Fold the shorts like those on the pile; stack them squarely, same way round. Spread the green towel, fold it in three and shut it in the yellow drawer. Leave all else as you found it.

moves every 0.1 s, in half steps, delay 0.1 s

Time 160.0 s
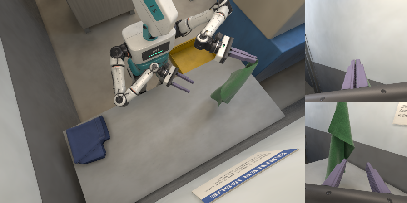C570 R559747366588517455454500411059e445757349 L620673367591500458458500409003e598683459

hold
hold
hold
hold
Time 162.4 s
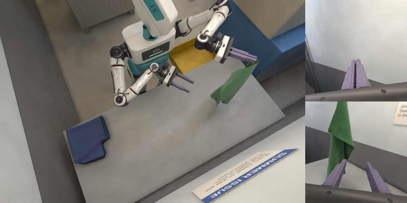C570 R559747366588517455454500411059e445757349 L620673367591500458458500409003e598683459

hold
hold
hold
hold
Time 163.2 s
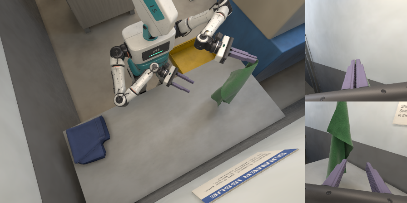C570 R559747366588517455454500411059e445757349 L620673367591500458458500409003e598683459

hold
R497500497500498500500 L496500501500502500500
R490502492501496502500 L490498501500508500500
R482502488501494502500 L482498501500514500500
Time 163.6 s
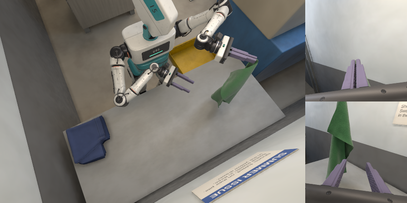C570 R559747366588517455455500411059e445757349 L620673367591500458458500409003e598683459

R479502485500492500500 L478498502500520500500
R474504480501490502500 L473498501500524500500
R471504479501490502500 L469498500500526500500
R470504479501488502500 L467498501502528499500
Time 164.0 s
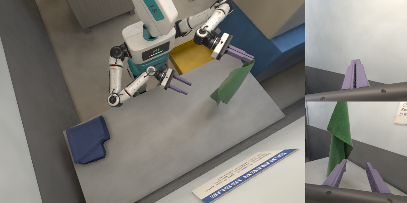C570 R555748363590518460459500409059e433756349 L616673367585500447447500415003e602685465

R470506479501488502500 L465498501502528501500
R469504477501488502500 L465500501501528502500
R469504477501488502500 L465498501500528500500
R469504477500488500500e435472520 L468498503500528500500
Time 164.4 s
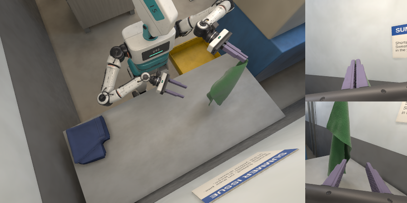C570 R548749358593520469468500405059e417754351 L608673368571501429429500429003e606688472

R470504479501490502500e439470519 L468498503500530500500
R469506477501490502500 L468500503502530501500
R471506477501488502500 L466500503502528501500
R469504477501488502500 L464498504500528500500
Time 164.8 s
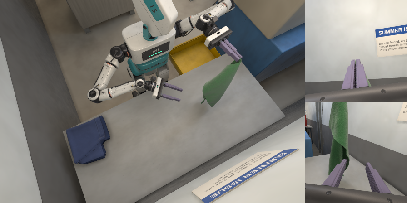C570 R542750354595521475475500403059e404748355 L601673368556501417417501444003e610694480

R469504477501488502500 L464498504500528500500e520534521
R470506479501488502500 L466498505500528500500
R470506479501488502500 L466500503501528502500
R472504481501490502500 L466498503500528500500
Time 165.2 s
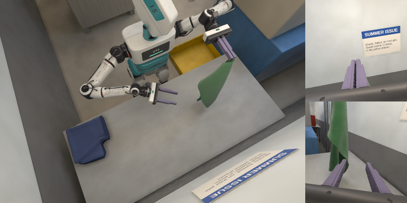C570 R534751348596522485485500401059e394741360 L593673369536502407407501464003e614700485

R474502480501492502500e479490516 L468498504500524500500
R474504480501492502500e481516513 L471500506500524500500
R470506479501490502500e485522512 L466500505502526499500
R470506479501488502500 L464500505502528501500
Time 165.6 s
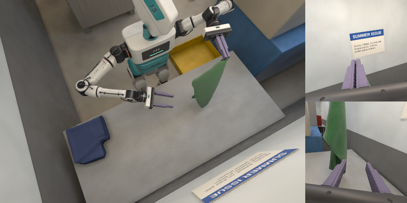C570 R528752343597523492492500400059e389738364 L586672370517503402402501483003e616705489

R470504479501486502500 L465498507501530502500
R475504486500486500500 L465500507502530499500
R486502493500486500500 L465504507504528499500
R493502498499484498500 L465506509505526497500
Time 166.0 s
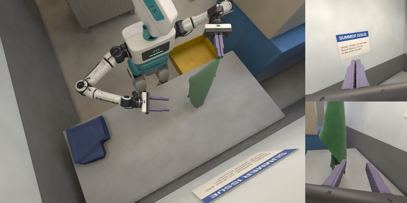C570 R522753339597524501501501400059e387743366 L578672372496504400400500504003e617710491

R496502499499484498500 L465506509507526496500
R496502499499484498500 L465508509508528498500
R496502499501484498500 L465508509508528498500
R496504501501484498500 L466506511507528496500
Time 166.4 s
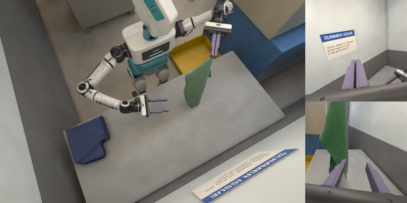C570 R520753339596523513513500401059e389746365 L570674373476510403403502524003e618711491

R494502502499484498500 L464508512507528496500
R494502500499484498500 L464508512507528496500
R496502499501484498500 L466508511507528496500
R496502499501484498500e524520487 L466506511507528496500
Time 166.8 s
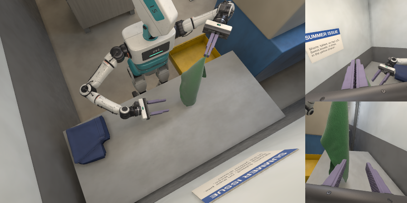C570 R519754339595522523524500403059e392749362 L564675376460515410409502541003e618712488

R496502499501484498500 L466508513507526496500
R494504500501484498500 L467508515508526498500
R494502500499484498500e526520489 L467508515506528498500e504502468
R496502499499484498500 L468506513505528497500
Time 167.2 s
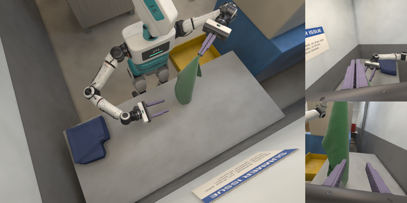C570 R518754339591519537537501407059e398752359 L555677379441522422420502560003e619711484

R498504501501486498500 L472508512507528496500
R502502506501486498500e525516491 L476510511505528495500
R507504511500488500500 L482514511503528495500
R512506513500488500500 L486518510502526493500
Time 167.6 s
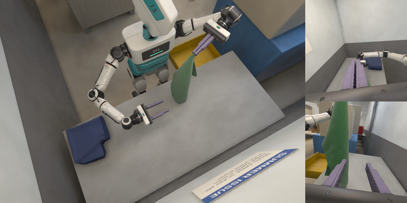C570 R517755339587517547547500412059e404756357 L549679382427527437435501576003e619710477

R514506515500488500500 L488518509502526493500
R512506515500490500500e527512491 L488516509502528493500
R512504513500490500500e527514493 L489516507502528493500
R511504511500490500500e529512492 L489518507502526491500
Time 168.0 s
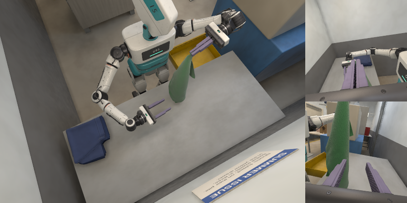C570 R520756342582518554555500416059e409758355 L546683384417532453452502587003e619710469

R512504513500488500500e531510492 L488518509502526491500
R512506515500488500500e531510492 L489516511502528493500
R512504513500488500500 L490516511502528493500
R512504513500490500500 L492518508502526493500
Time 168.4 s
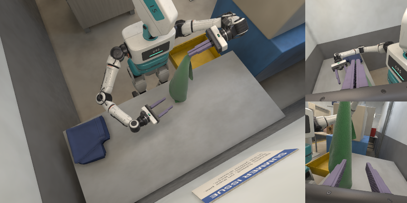C570 R522757345577517561562500422059e416761353 L544686386412537471470503595003e617709461

R512504513500490500500 L492518508502526493500
R512506513500488500500 L490518511502528493500
R512506513498488501500 L490516511502528491500
R512504513498490501500 L492516508502526491500
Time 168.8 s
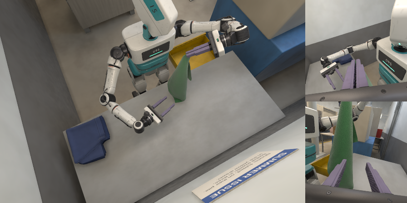C570 R525758348572517567568500427059e422761352 L542690388410542490491503600003e614708452

R512504513500490500500 L492516510502526493500
R512506513500488500500 L494516510502526493500
R509504510500490500500 L496516507502524493500
R506502509500494500500 L495512505501516496500
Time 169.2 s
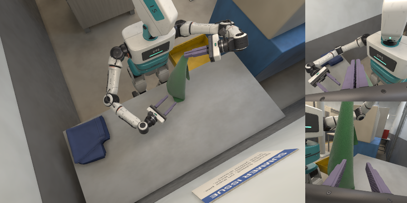C570 R528759351566518573574500433059e428761351 L541694390412547509511502599003e609707443

R506502507500496500500 L497506505499508498500
R505502505500496500500
hold
hold
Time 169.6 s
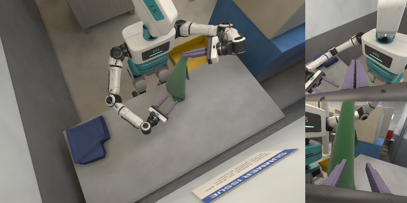C570 R529760352563518576577500436059e431761350 L540695391414549516518501598003e607707440

hold
hold
hold
hold
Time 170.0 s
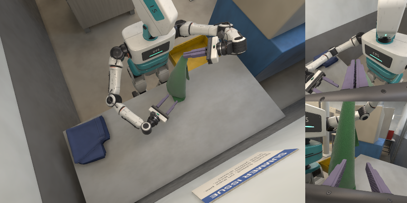C570 R529760352562518576577500437059e432761350 L540695391414549515518501598003e607707440

hold
hold
hold
hold
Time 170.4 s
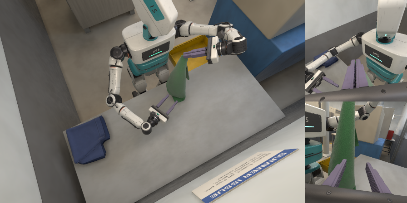C570 R529760352562518576577500437059e432761350 L540695391414549515518501598003e607707440

hold
hold
hold
hold
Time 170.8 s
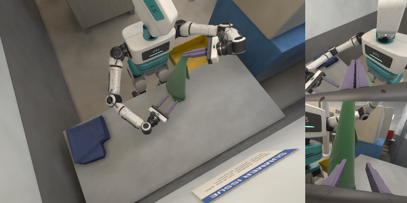C570 R529760352562518576577500437059e432761350 L540695391414549515518501598003e607707440

hold
hold
hold
hold
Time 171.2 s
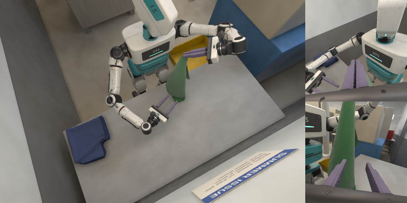C570 R529760352562518576577500437059e432761350 L540695391414549515518501598003e607707440

hold
hold
hold
hold
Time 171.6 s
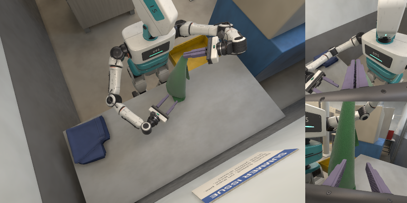C570 R529760352562518576577500437059e432761350 L540695391414549515518501598003e607707440

hold
hold
hold
hold
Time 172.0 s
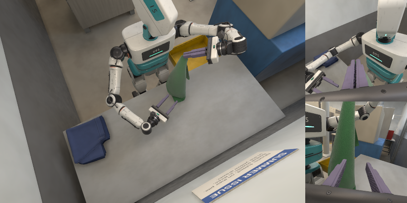C570 R529760352562518576577500437059e432761350 L540695391414549515518501598003e607707440

hold
R497498497500502500500 L501496498501496502500
R494498493500504500500 L503492497501490502500
R491498490500508500500 L507488496499484504500
R490498486500510500500 L511486495499480504500e520510528
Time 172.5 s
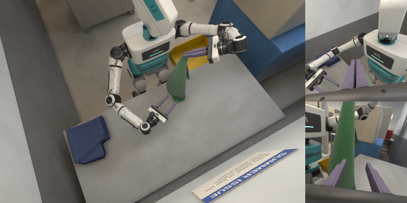C570 R528760352563518575576500436059e431761350 L541695390413548512515501599003e608707442

R487498483500510500500 L512482493500474506500
R487498483500512500500 L514480490498472509500
R487498481500512500500 L516478490498470507500
R487496481500512500500 L516478491500470506500
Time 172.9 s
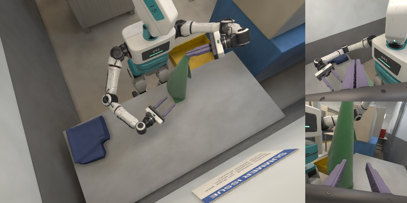C570 R525759348570518569570500429059e425761351 L544690388410544493494502600003e613708449

R484496479500512500500 L516478491498468509500
R484496479500512500500 L518478489498468509500
R487498481500512500500 L518476491498470507500
R487498481500512500500 L518478491498470507500
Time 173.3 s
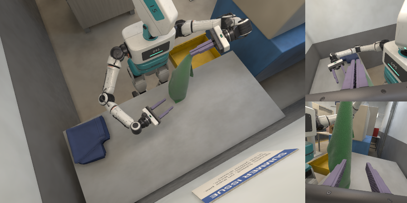C570 R522758343576518562563500423059e419762353 L548685386412539472470502596003e617709460

R484496479500514500500e469496508 L518480491500470508500
R485496481500514500500e471492506 L518478491500470508500
R485498481502512499500e471492508 L518478491498470507500
R485498481502512499500e473498509 L520480490498468507500
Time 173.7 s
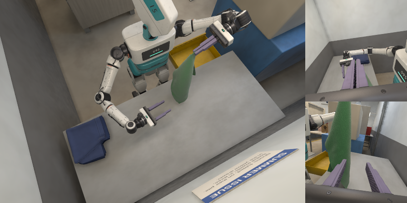C570 R519758339582518554555500417059e413761354 L551681384419534452450501586003e618710469

R491498488500514500500 L528484490499468504500
R495498497498514501500 L534490489499470502500
R496500501498516501500 L538494488498470501500
R499502502501516502500 L538496488500468500500
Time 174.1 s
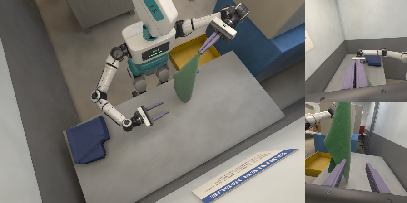C570 R517757337587518545546500411059e406760357 L558678382431531435431500573003e619710477

R499500504501516502500 L539496490500468500500
R497500505500516500500 L541496489500468500500
R497500503500516500500 L542498489500468500500
R497500503501516502500 L541498489500468500500
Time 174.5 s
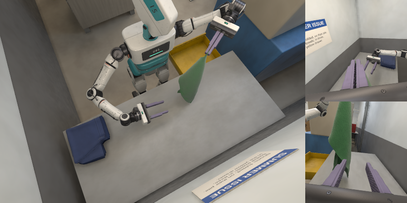C570 R517757338592519534535500406059e398760361 L567677379448531420416500554003e618710483

R497500505499516502500 L541498489500468500500
R497500505498516501500 L541496491500468500500e498496509
R497500505500516500500 L541496491500468500500
R497500503500516500500 L541498491502468499500
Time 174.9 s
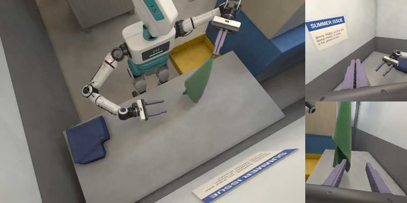C570 R516757339595520522523500403059e392758365 L576676377469530410406499533003e618709487

R497502505501516502500 L541496491500468500500
R499500504501514502500 L542496493500468500500
R504500507500514500500 L542498495500468500500
R511500510500512500500 L540500495501468502500
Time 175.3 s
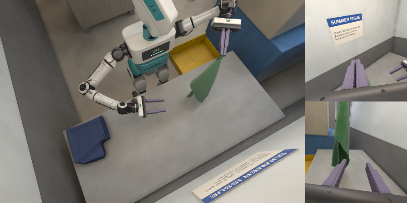C570 R516758340597521512512500401059e386755369 L584676376488531406401499513003e617707488

R519500516500510500500 L537500498501470504500
R528498519500510500500 L535500499501470504500
R531498523499508498500 L533502501501468504500
R531498523499508498500 L533502501501468504500
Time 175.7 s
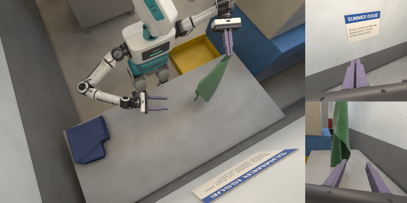C570 R521757343598521503503500400059e385753369 L593676375512532406401497487003e615703489

R530498521500508500500 L533502501501468504500
R532498520500508500500e514476482 L534502503502468506500e490480486
R533498522499508498500 L535502505502470506500
R531498523499508498500 L534502503501470504500
